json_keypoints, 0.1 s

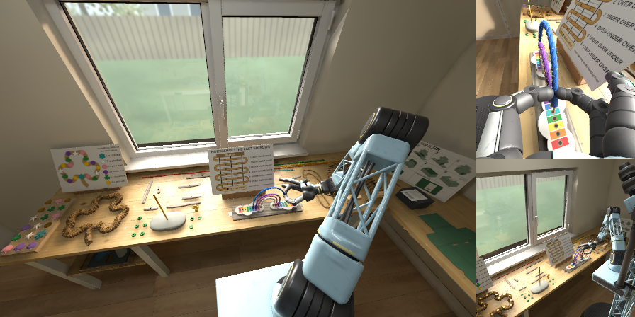R 547 -194 124, 28 85 -44, 95 -32 -1, 1, tips 0 -15 158, 30 99 174, 0 9 160, -30 99 175. Base. Camera 24 187 906, 75 -14 -65, -19 -98 0
{"arm": {"points": [512.7, -295.5, 177.5, 536.5, -190.1, 124.2, 556.8, -196.9, 124.0], "thumb": [0.0, -15.3, 158.4], "index": [30.3, 99.4, 174.2], "middle": [0.0, 9.4, 160.3], "ring": [-30.3, 99.5, 174.8]}, "base": [0.0, 0.0, 0.000]}

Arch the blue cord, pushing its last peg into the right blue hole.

{"arm": {"points": [509.1, -297.4, 140.6, 536.6, -183.5, 113.2, 555.6, -189.8, 113.1], "thumb": [0.0, 1.3, 147.5], "index": [30.3, 94.5, 176.6], "middle": [0.0, -16.2, 142.5], "ring": [-30.3, 99.5, 174.3]}, "base": [-0.1, 0.0, 0.000]}
